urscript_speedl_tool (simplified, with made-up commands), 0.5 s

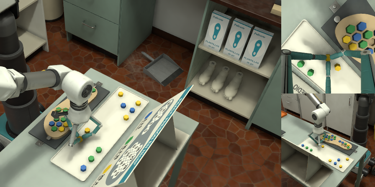R -126 1150 787, -1 100 -5, 25 5 97, 12, tips 0 -12 166, 11 6 167, -11 7 167. Camera 1143, 7 74 67, 100 -9 0

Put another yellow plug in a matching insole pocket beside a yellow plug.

speedl(in_tool([0.047, 0.047, -0.055, 0.00, 0.01, 0.22]), a=5)
rq_move(255)
set_thumb([0.000, 0.007, -0.004])
set_index([-0.004, -0.002, -0.001])
set_middle([0.004, -0.003, -0.002])
